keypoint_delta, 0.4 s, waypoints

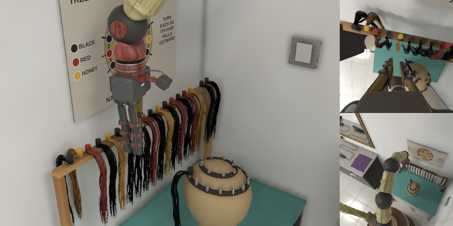R -82 469 779, 1 100 0, 40 -1 92, 20. Base. Camera 1543, 0 45 89, 100 0 0

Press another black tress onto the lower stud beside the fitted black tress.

R377473463490501504504501496 B500500500
